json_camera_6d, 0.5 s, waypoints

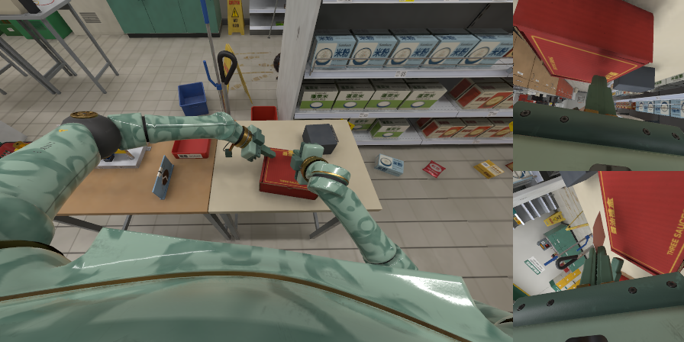R 133 -57 564, -12 -39 91, -9 92 38, 0. L 55 -61 627, 75 34 57, 5 -88 47, 0. Base. Camera 1449, 0 -51 -86
{"right": {"position": [0.133, -0.057, 0.564], "rotation": [0.989, 0.042, 0.143, -0.095, 0.920, 0.381], "gripper": 0.000}, "left": {"position": [0.055, -0.061, 0.627], "rotation": [-0.663, 0.324, 0.675, 0.045, -0.883, 0.467], "gripper": 0.000}, "base": [0.000, 0.000, 0.000]}

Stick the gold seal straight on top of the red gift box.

{"right": {"position": [0.133, -0.057, 0.564], "rotation": [0.989, 0.042, 0.143, -0.094, 0.920, 0.381], "gripper": 0.000}, "left": {"position": [0.057, -0.064, 0.629], "rotation": [-0.643, 0.381, 0.664, 0.004, -0.866, 0.500], "gripper": 0.000}, "base": [0.000, 0.000, 0.001]}
